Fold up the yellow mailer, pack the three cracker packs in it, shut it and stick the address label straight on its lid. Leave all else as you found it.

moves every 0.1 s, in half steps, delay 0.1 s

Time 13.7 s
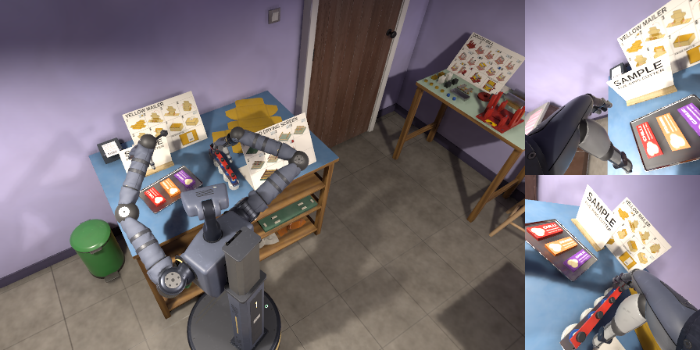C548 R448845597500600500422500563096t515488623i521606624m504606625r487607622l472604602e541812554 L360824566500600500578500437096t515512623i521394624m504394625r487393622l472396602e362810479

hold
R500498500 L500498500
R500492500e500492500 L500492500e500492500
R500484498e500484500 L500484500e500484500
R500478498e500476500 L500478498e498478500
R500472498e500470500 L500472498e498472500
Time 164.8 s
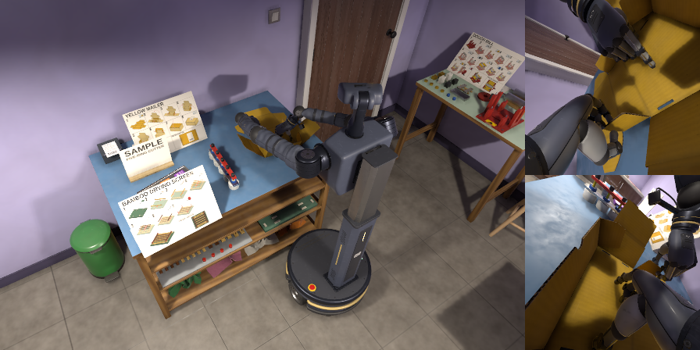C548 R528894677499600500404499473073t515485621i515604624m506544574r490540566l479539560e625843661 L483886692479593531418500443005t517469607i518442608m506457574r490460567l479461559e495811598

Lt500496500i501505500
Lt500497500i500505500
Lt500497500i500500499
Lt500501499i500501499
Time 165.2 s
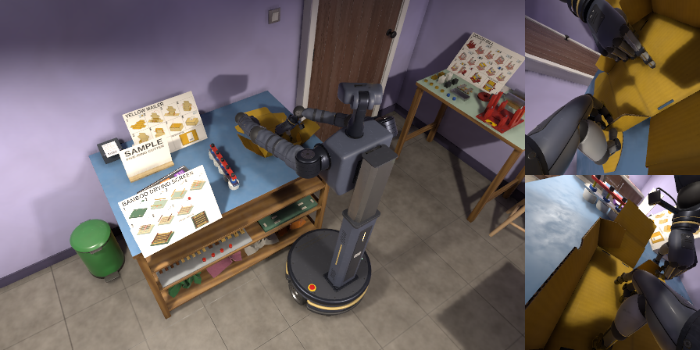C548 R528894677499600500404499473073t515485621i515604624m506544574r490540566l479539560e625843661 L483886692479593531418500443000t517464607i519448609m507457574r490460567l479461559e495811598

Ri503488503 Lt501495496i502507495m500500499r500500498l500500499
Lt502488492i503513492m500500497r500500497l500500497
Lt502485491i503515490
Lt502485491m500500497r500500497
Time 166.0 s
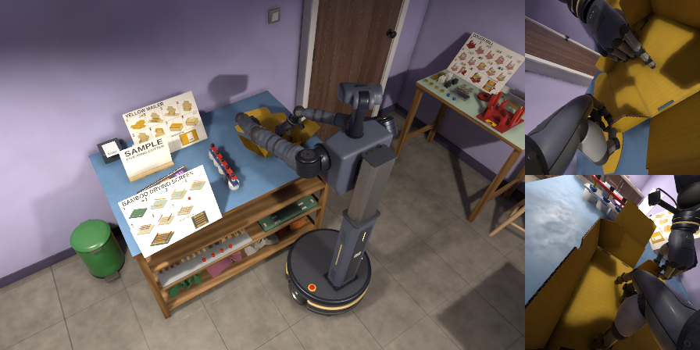C548 R528894677499600500404499472073t515485621i515604624m506544574r490540566l479539560e625843661 L483886692479593531418501443000t517463606i519449608m507457568r490460561l479460555e495811598

hold
Lm500500497r500499497l500500498
hold
Rt497508501
L496502501m500499498r499499499l500499499
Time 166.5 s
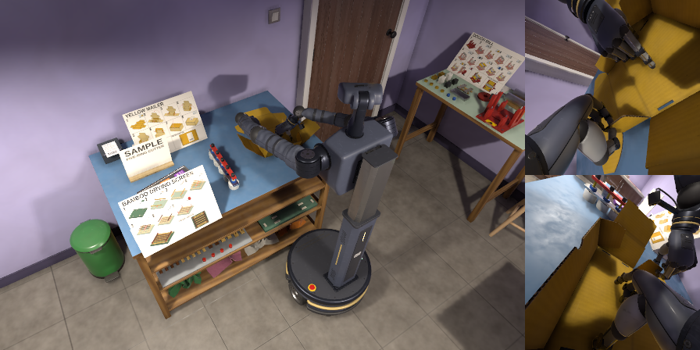C548 R528894677499600500404499472073t515485621i515604624m506544574r490540566l479539560e625843661 L483886692479593531418501443000t517463606i519449608m507457564r490459557l479460552e495811598

L500492490503500504500
Rt497508502 L508484478506500507500
L513480465506506509500r500499499l500499499
L518480458504514511500
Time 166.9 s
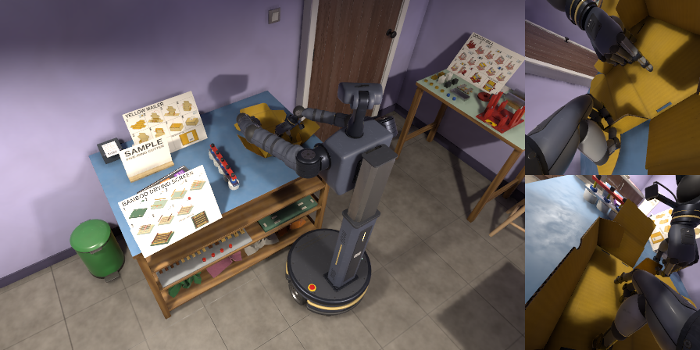C548 R528894677499600500404499472073t515486621i517604624m506544574r490540566l479539560e625842661 L484883688476591534417499444000t517463606i519449608m507456563r490458557l478459552e489805594

L523486454503520516500
L531494451502526518500
Rt499508502 L534508448502528520500
L535522450504528520500
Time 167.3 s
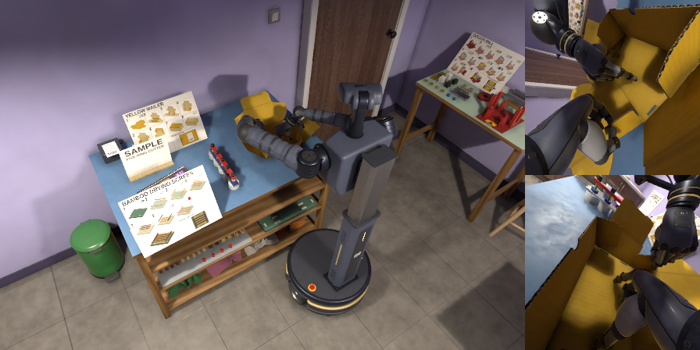C548 R528894676499600500404499471073t514486621i519604624m506544574r490540566l479539560e625843661 L489879678470586542410490457000t518462606i519448608m507456563r490458556l478458551e481795585

Ri499487503 L535538452504528518500i504517486m500499500r500499500
Ri498487503 L530548459501526514500
Rt500507501i498487503 L518542476498518509500
Rt501506501i498487503
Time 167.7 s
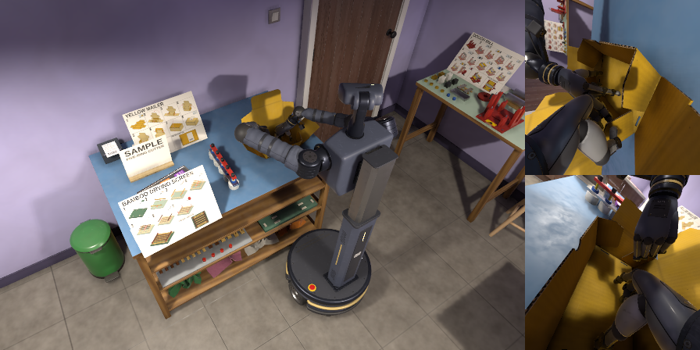C548 R528894676499600500404499471073t512486622i517604624m506544574r490540566l479539560e624843661 L496883669468579552406479474000t520464605i519448608m507455563r490457556l478458551e478791579

Ri498487503
Rt502506501
Ri498487503 Lt499483491
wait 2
Rt503505502i498487503 L499526504
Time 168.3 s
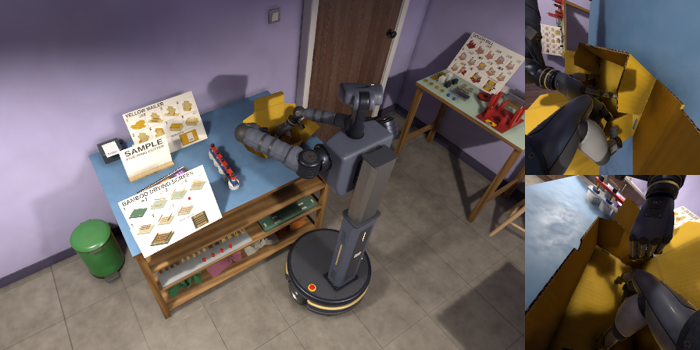C548 R528894676499600500404499470072t512487621i516604624m506544574r490540566l479539560e624843661 L496883669468579552406479474000t520464605i519448608m507455563r490457556l478458551e478791579

Rt503505501 L499532504i504518485
L499536504
Rt504506501 L495534507t499482490i504517488
L495528507
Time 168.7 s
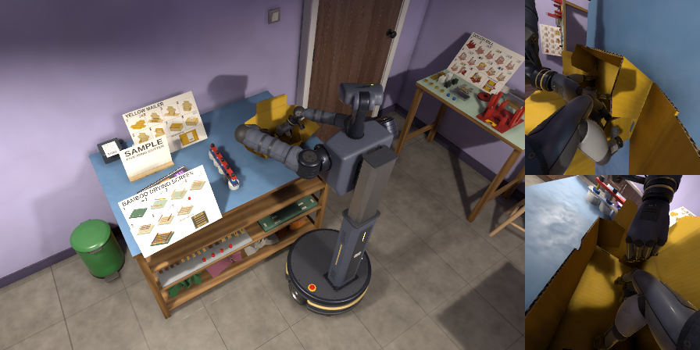C548 R528894676499600500405499470072t513486621i514604624m506544574r490540566l479539560e624843661 L496886668469580552406479475000t522464606i519449607m507455563r490457556l478458551e478792580

Rt505506502 L496524509
hold
Ri500487503
hold
Rt506506502
hold
Ri500488503
R509514504497504496500t507505501i501488503
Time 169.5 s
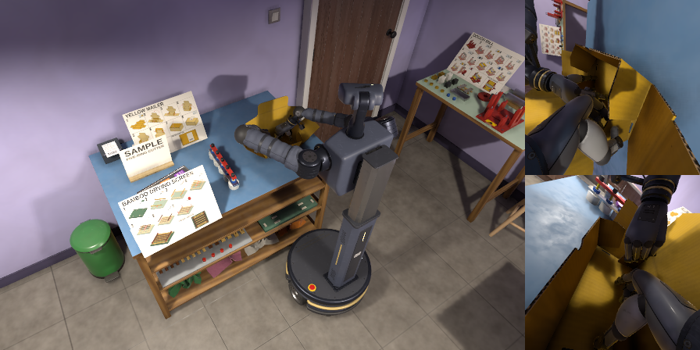C548 R528894676499600501405499470072t513486622i514603624m506544574r490540566l479539560e624843661 L496886668469580552406479475000t522464606i519449607m507455563r490457556l478458551e478793580

R512470498497508496500e528486517
R511426492498508500500
R508398488t498498501i501504499
R507394484500502500500t496497500i500511497
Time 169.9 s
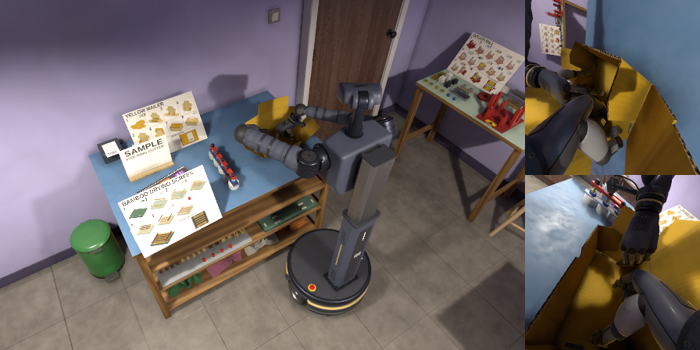C548 R530883675499600500403499474062t520491623i515592627m506544574r490540566l479539560e630838665 L496887669469580551406479475000t522464606i519449607m507454562r490457556l478458551e478793580

R505396485i500512497
R502414491500506502500t498499500i500508498
R498444498500518512500t499499500
R496466503502526518500
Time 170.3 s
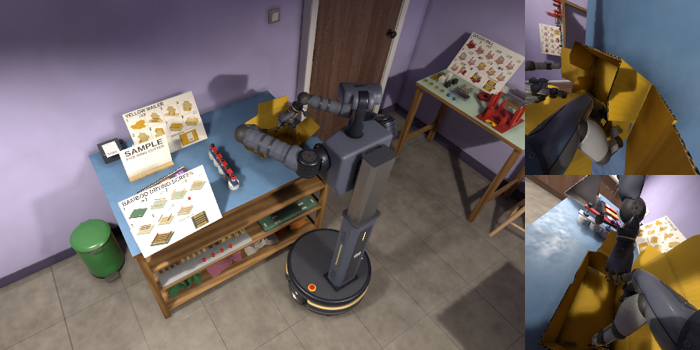C548 R532862671497600501402498478072t516488623i515605624m506544574r490540566l479539560e633833668 L496887669469580552406479475000t522464606i519449607m507454562r490457556l478458551e478793580

R496472503502528522500
R496474503502530522500
R495474503504530522500
R495474503504530522500
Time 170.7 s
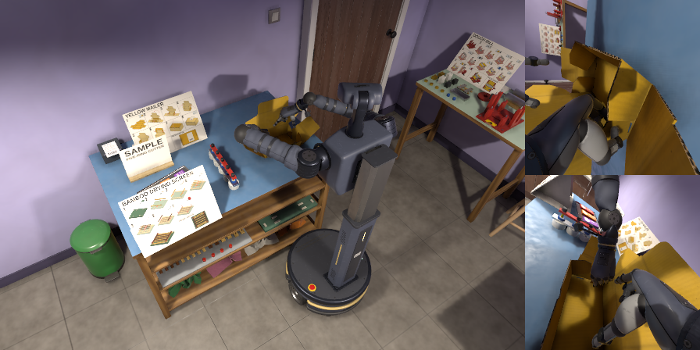C548 R531856672483598505401483497072t515487623i515606624m506544574r490540566l479539560e638835668 L496887669469580552406479475000t522464606i519449607m507454562r490457556l478458551e478793580

R494474501504530522500
R495474503504530522500
R495476503502530522500
R494476501502530522500
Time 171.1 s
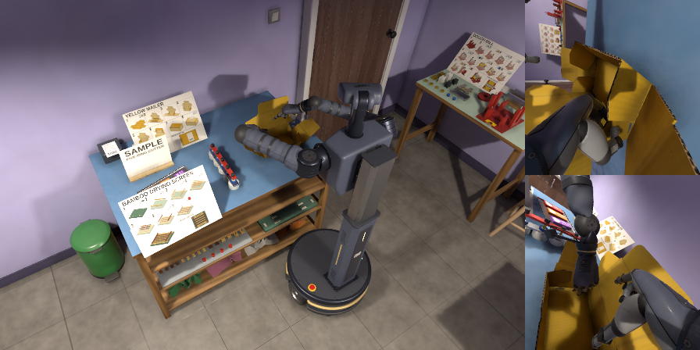C548 R529849672468593515409465521072t515487623i515606624m506544574r490540566l479539560e642842664 L496887669469580552406479475000t522464606i519449607m507454562r490457556l478458551e478793580

R494474501504530522500
R494474501504530522500
R492476502504530522500
R488478511504526518500
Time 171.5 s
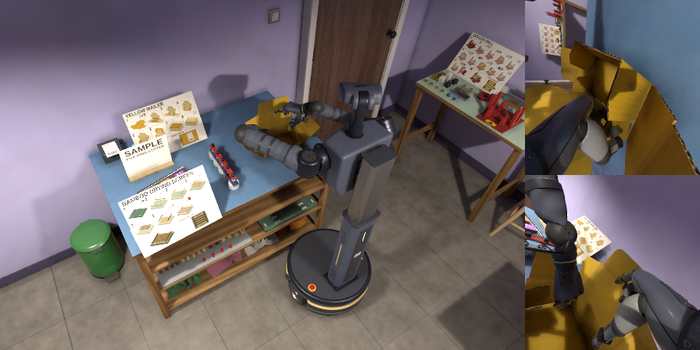C548 R528842672457587526423450539072t515487623i515606624m506544574r490540566l479539560e639850658 L496887669469580552406479475000t522464606i519449607m507454562r490457556l478458551e478793580

R483484528503520514500
R477494548502512508500
R470504563e484484511
R466508574e483476518
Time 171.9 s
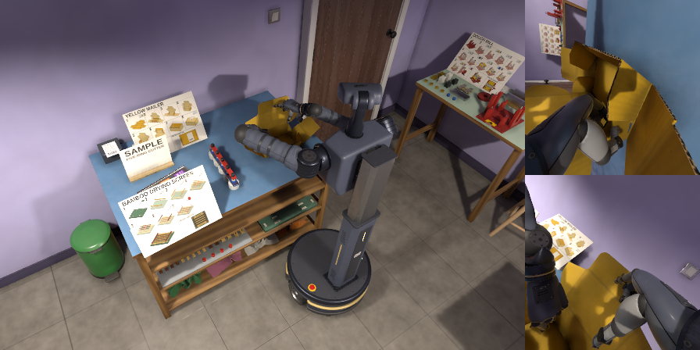C548 R524839679453582533433443547072t515487623i516605624m506544574r490540566l479539560e635850657 L496887669469580552406479475000t522464606i519449607m507454562r490457556l478458551e478793580

R465514577e483478516
R466522574e480482510
R468530572i499501499e479486506
R484524534i499502499e492498500
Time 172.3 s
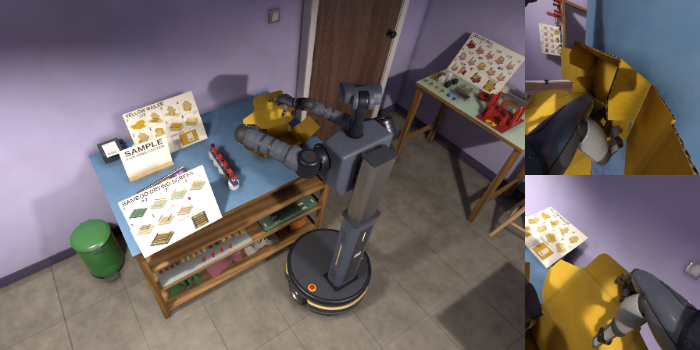C548 R517842695453582533433443547071t515487623i516604624m506544574r490540566l479539560e630845660 L496887669468580552406479474000t522464606i519449607m507454562r490457556l478458551e478793580

R512506471e514518491
R533494424i499503499e529530482
R541490412e529530480
R540496428500494498500e536518488
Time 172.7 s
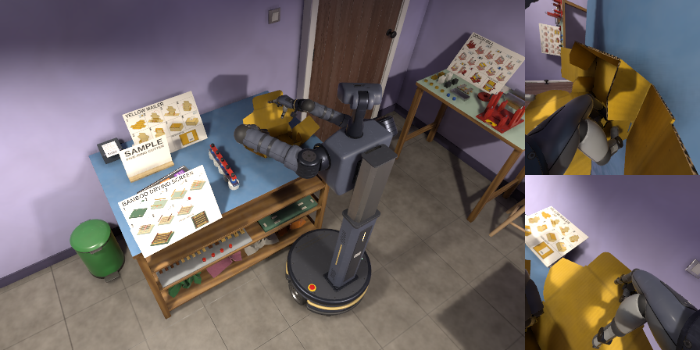C548 R521842686453582533433442547072t515487623i515605624m506544574r490540566l479539560e635850657 L496887669468580552406479474000t522464606i519449607m507454562r490457556l478458551e478793580

R536512458498482498500i500501500e554500503
R536522485495472497500e569484516 L502518500
R536528499495466497500i501499500e574472524
R535526501495464497500e575460525
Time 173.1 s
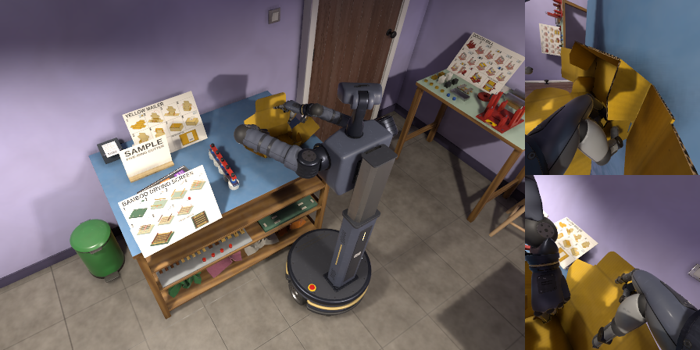C548 R529845678450583525426444537072t515487623i515606623m506544574r490540566l479539560e648848660 L496887669469580552406479475000t522464606i519449607m507454562r490457556l478458551e478793580

R533528501495464497500e571450526
R533528501496462499500
R535528503495462497500
R534526505493466497500e544438524
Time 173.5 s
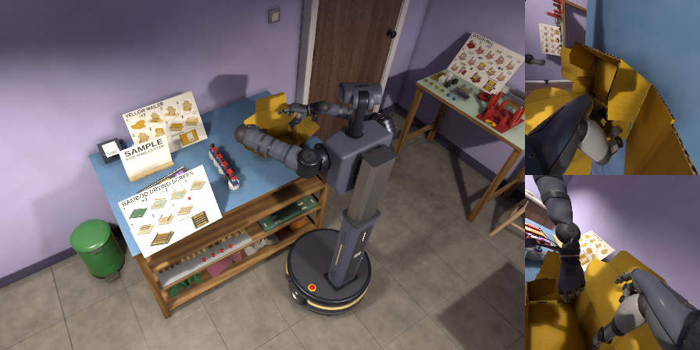C548 R537850677447584508418446517072t515487623i516605623m506544574r490540566l479539560e662836665 L496887669469580552406479475000t522464606i519449607m507454562r490457556l478458551e478793580

R532526508493468497500e531462512
R532526508495468497500e518488500
R532526506496466499500e509506494
R531526502496464499500
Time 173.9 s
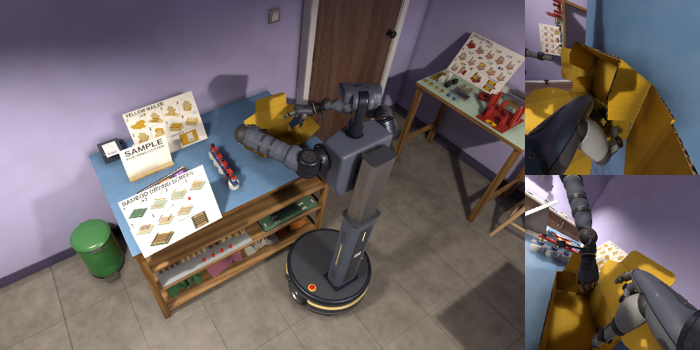C548 R544856677448585493415448498072t515487623i516605623m506544574r490540566l479539560e667832666 L496887669469580552406479475000t522464606i519449607m507454562r490457556l478458551e478793580

R531526500496464499500
R529526502496464499500
R531528502495464497500
R525524501495468497500
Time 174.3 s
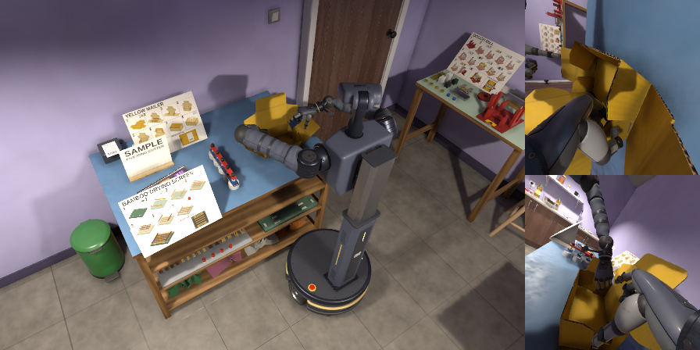C548 R552861676453585477418448477072t515487623i516605623m506544574r490540566l479539560e665836665 L496887669469580552406479475000t522464606i519449607m507454562r490457556l478458551e478793580

R513512503498482498500
hold
R498502502
hold
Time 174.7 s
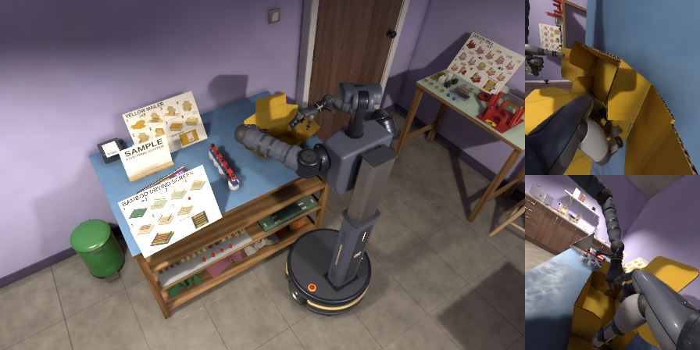C548 R555863676457585471420449468072t515487623i516605623m506544574r490540566l479539560e663837665 L496887669468580552406479475000t522464606i519449607m507454562r490457556l478458551e478793580

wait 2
R497504505
hold
R497504505
hold
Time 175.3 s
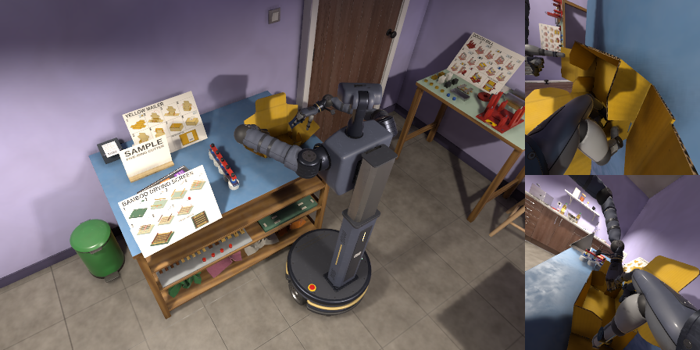C548 R555863676457585471420449468072t515487623i516605623m506544574r490540566l479539560e663837665 L496887669469580552406479475000t522464606i519449607m507454562r490457556l478458551e478793580

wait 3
Rt501501500i500499501
Rt523515503i501507498m500500509r500500502
Rt552545494i505523488m498517538r499501521l501498507
Rt558574475i509531480m497565549r495532550l495513534
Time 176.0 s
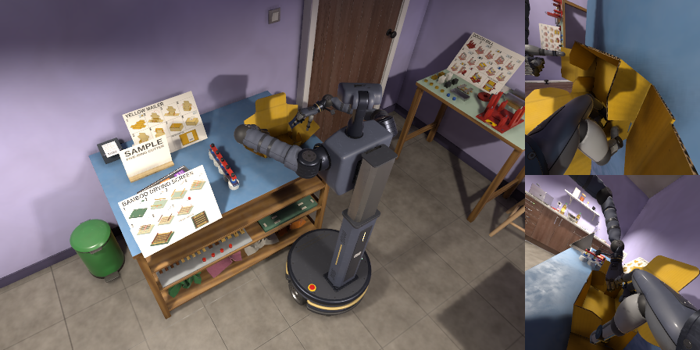C548 R554863676457585471420449468067t528494625i516609622m506543580r490540568l479539560e662837665 L496887669469580552406479475000t522464606i519449607m507454562r490457556l478458551e478793580

Rt531590457i509528479m498598524r492585542l485551543
Rt492577456m500592489r493602508l479577522
Rt477547472l483568495
Ri502505494m501518486l494538482
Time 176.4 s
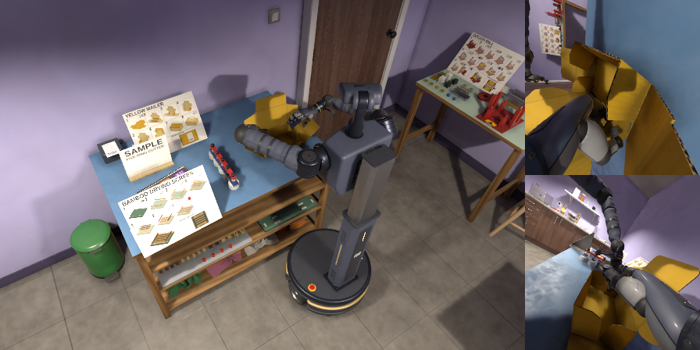C548 R554863676457585471420449468030t565598577i525638604m504648607r482637605l460608598e662837665 L496887669469580552406479475000t522464606i519449607m507454562r490457556l478458551e478793580

Rt491506498m501505495r500508493l500513489
R497514505502500502500l501506494
R497554507511500504500i500504496m500501499r500501499l501503497
R495588507517500505500e494528483
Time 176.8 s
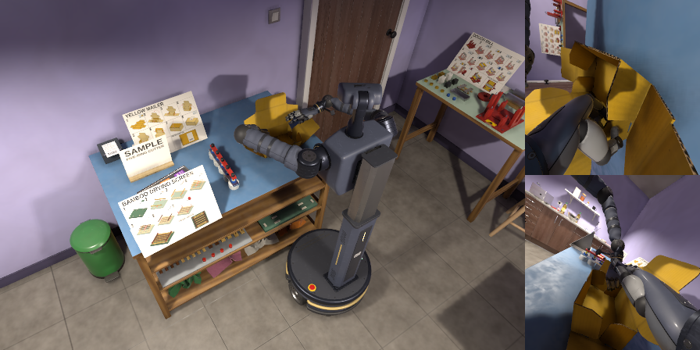C548 R554866677456585473421448467027t556604575i527639602m505653602r482645597l460622586e662837664 L496887669469580552406479475000t522464606i519449607m507454562r490457556l478458551e478793580

R495592505515498503500r500500499
R497576505513498501500i500503496r500500499
R499560504
R499546504
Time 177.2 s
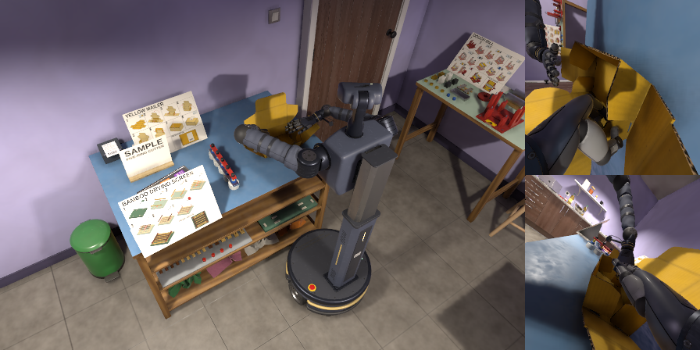C548 R554884678454587481422450461029t556604575i526642599m504654602r482645597l460623585e660844661 L496887669469580552406479475000t522464606i519449607m507454562r490457556l478458551e478793580

R498542502i501503496
R495536505
R486522511
R479514517500500500500i500502497
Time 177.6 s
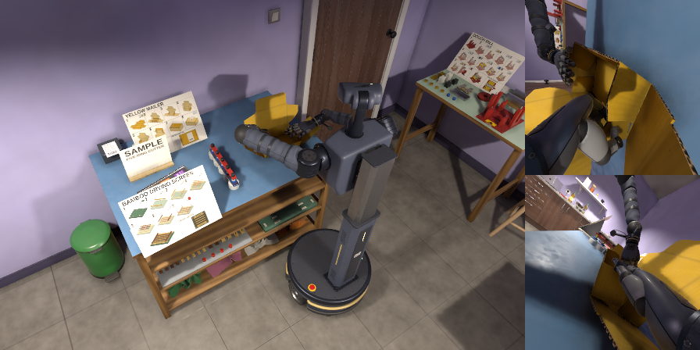C548 R553891678454587481422450461028t556604573i527642599m504654602r482645597l460623585e658847658 L496887669468580552406479474000t522464606i519449607m507454562r490457556l478458551e478793580

R476512521i500503496
R479514525498500498500t500499502
R483518526497500496500
R486518521495500495500t500498503i500502498
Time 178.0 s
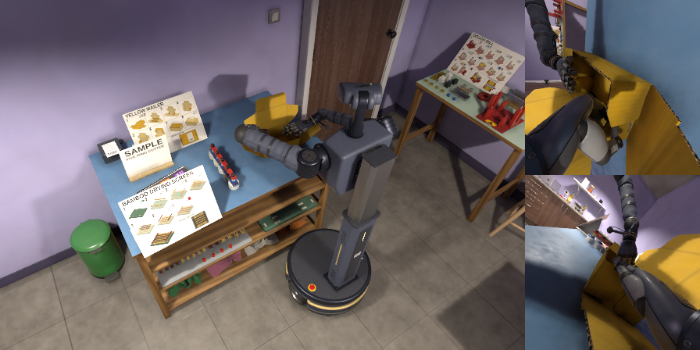C548 R549892683454586479422449462028t555605573i527643598m504654602r482645597l460623585e651848659 L496887669468580552406479474000t522464606i519449607m507454562r490457556l478458551e478793580

R493520506488500492500t501498503i500502498
R501522494484502491500i500502497
R504528491483502489500i500502497e492498502
R506530491485500489500t499498504
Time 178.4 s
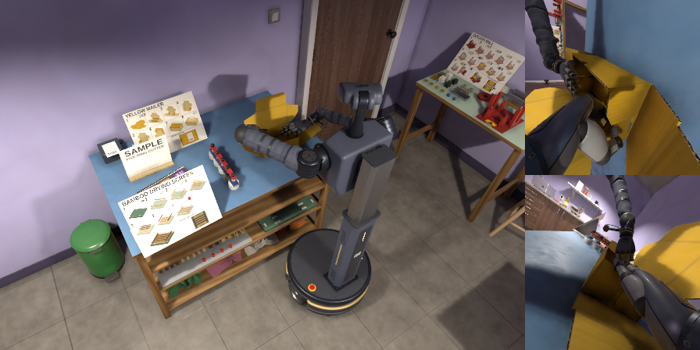C548 R548894683457585470420449468029t557604573i526643598m504654602r482645597l460625583e645847660 L496887669468580552406479474000t521464606i519449608m507454562r490457556l478458551e478793580

R505530493490500490500i500502498
hold
R504532497t499499502i501502497
Ri500501499l499496505
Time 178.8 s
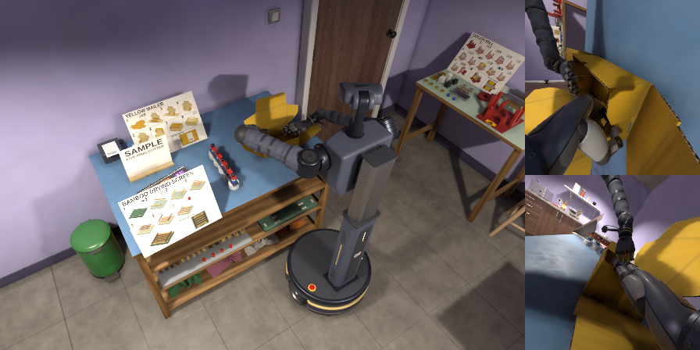C548 R549894682458585468420449470030t556604575i527645596m504654602r482645597l460626581e645847660 L496887669468580552406479474000t521464606i519449608m507455562r490457556l478458551e478794580

Ri500499501 L497504505500500500500
Ri500498502l499495506
Rl499495506
Rl499494506
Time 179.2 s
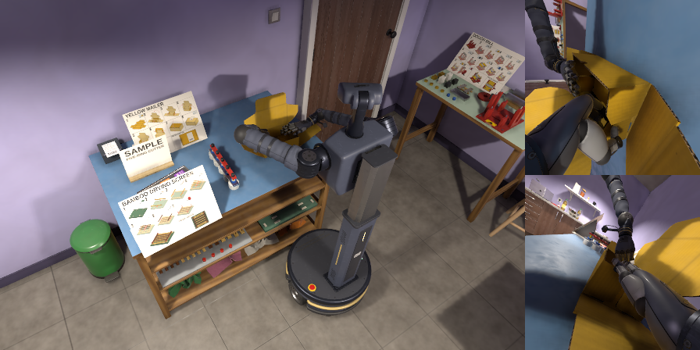C548 R548894682458585468420449469030t555604574i527644597m504654602r482645597l460625582e645847660 L495887669468579552406479474000t521464606i519449608m507455563r490457556l478458551e478793580

Rl499495506 Lt499486492i503513491
Rl500495506 Lt499495497i501505497
Rl499496504 Lt500501500i500499500
Rl500495506 Lt500502500i500498500
Rl500495506 Lt500504500i499496500
Rl499497505 Lt500505502i499495501
Rl500495506 Lt498512500i498486500m500502504r500502503l500502503
Rl500494507 Lt497509500i498485500m500504507r500502506l500501503
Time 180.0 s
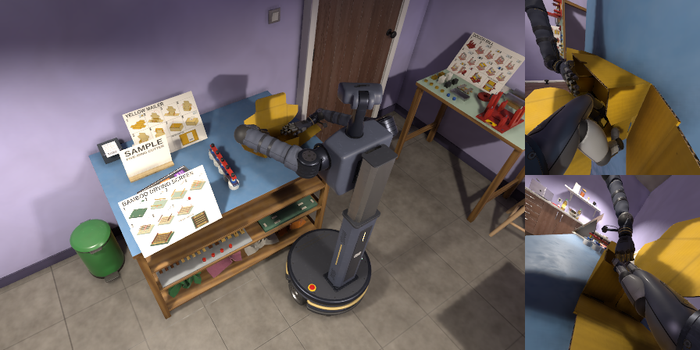C548 R548893682458585469420449469030t555604575i527643597m504654602r482645597l460625583e645847660 L495887669468579552406479474004t522469607i519444608m507455563r490457556l478458551e478793580

Rl499494507 Lt497506500m499501508r500501504l501502506
Rl499494506 Lt497501500m499500508r500500503l500501502
Lm500500507r500500502l501502503
Lm500500505l501501503
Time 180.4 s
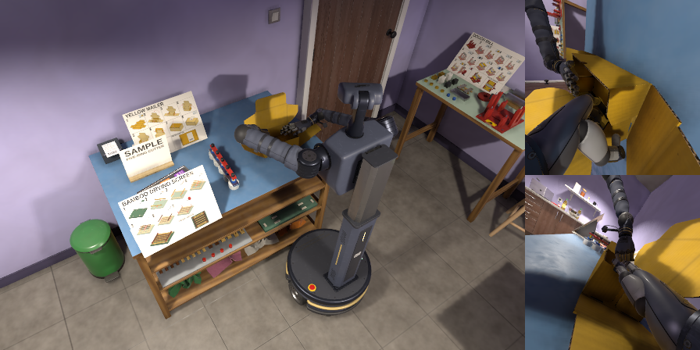C548 R548893682458585469420449469030t555604575i527643597m504654602r482645597l460623585e645847660 L495887669468579552406479474017t518476607i517431608m506457572r490459561l478460556e478793580

Rl500495506 L498498502t500500499m500500502r500500502
Rl500495506 L503466495498502498500m500499500r500500502l500500502
Rl500495506 L506432489498500498500r500500502
Rt500499501l499494506 L501422487497494495500r500500502l500500501
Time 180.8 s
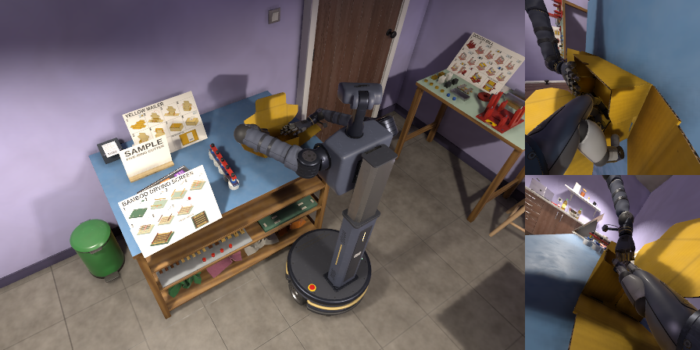C548 R548893682458585469420449469030t555604575i527643597m504654602r482645597l460623585e645847660 L496884668469580552405479475017t517476606i517431608m506457575r490459564l479461559e477791579

L495432487494488491500
Rt500500501 L487448486489482484500r500501501
Rt502499501 L481462486485478479500
Rt501499501 L478470484485474479500e488490470
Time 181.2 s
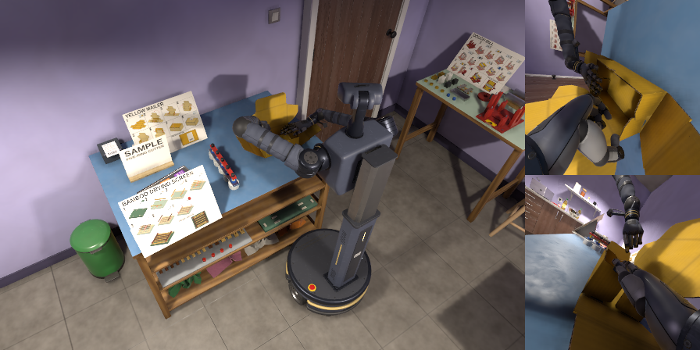C548 R548893682458585469420449469029t555604574i527643597m504654602r482645597l460622586e645847660 L495867663471585544407486466018t517476606i517431608m506456574r490460566l479461560e476776572

L478470482487474478500e482500463
L476470482487474478500e482504463
Rt500499502 L476470484485474479500e485504464
Rt499500502 L478470484485474479500e485508466
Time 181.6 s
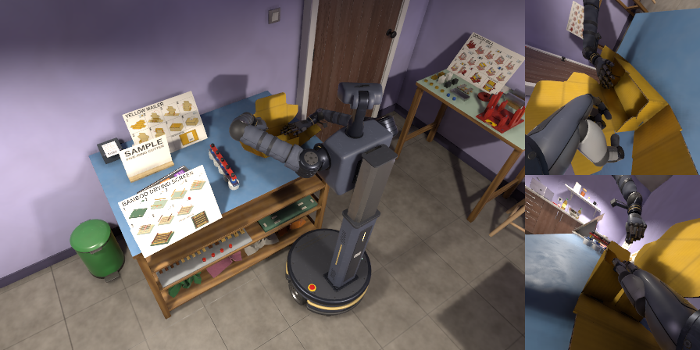C548 R548893682458585469420449469029t555604574i527643597m504654602r482645597l460622586e645847660 L491860658478593531414497449018t517476606i517431608m506456574r490460566l479461560e473776564

L478470484487474476500e486506464
Rt500499501l499496505 L476470484487472476500e487510466
L476470484485472479500e489506468
Rl499496505 L476472482485474479500
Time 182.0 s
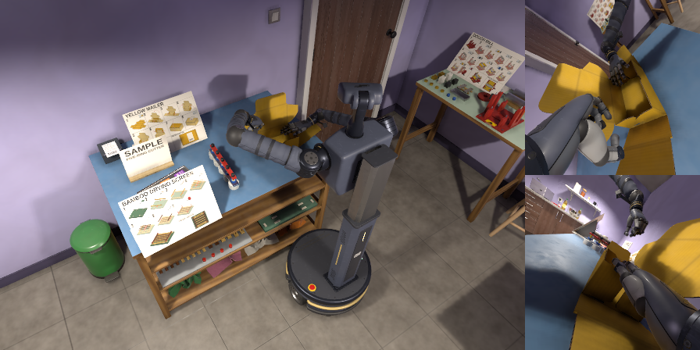C548 R548893682458585469420449469029t555604574i527643597m504654602r482645597l460623585e645847660 L487853653490598518426505432018t517476606i517431608m506456574r490460566l479461560e470778557

Rl499495505 L476472482487474478500e492502471
Rt501499501l499496505 L474476483490472480500e493500467
Rt502499501 L469484480491470486500e493502465
Rl500494506 L465494477494468491500e493500458
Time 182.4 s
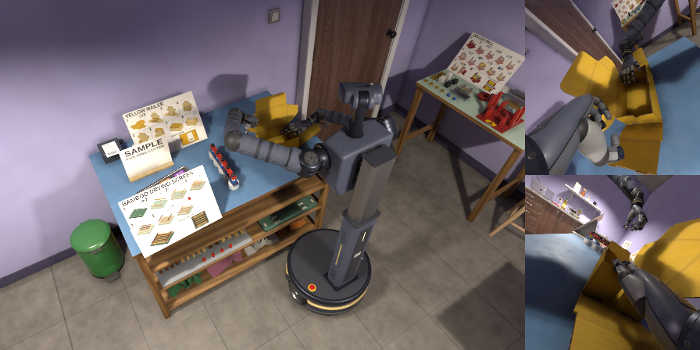C548 R548893682457585469420449469029t555604574i527643597m504654602r482645597l460625583e645847660 L482847648503600509443509418018t517476606i517431608m506456574r490460566l479461560e468778550

Rl500492509 L458504476497466496500e492506453
Rt500499501 L456508476500464500500e494504452
L456508476500464500500e497498458
Rt499499502 L458508476500464500500e499496457
